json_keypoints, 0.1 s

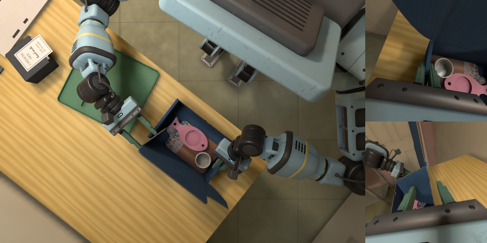R 584 -45 192, 16 92 -35, 99 -17 0, 53. L 530 205 71, 64 0 -77, 0 -100 0, 9. Base. Camera 454 22 1015, 3 -1 -100, -61 79 -2
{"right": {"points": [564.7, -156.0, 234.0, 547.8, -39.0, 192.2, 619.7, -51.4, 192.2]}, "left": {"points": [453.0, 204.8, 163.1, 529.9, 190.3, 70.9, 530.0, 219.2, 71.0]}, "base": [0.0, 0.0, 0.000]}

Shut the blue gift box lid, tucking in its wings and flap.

{"right": {"points": [577.4, -146.7, 230.2, 546.7, -31.3, 191.6, 619.5, -34.9, 192.1]}, "left": {"points": [453.0, 204.3, 163.0, 529.8, 190.8, 70.9, 530.0, 217.3, 71.0]}, "base": [-0.2, 0.0, 0.000]}
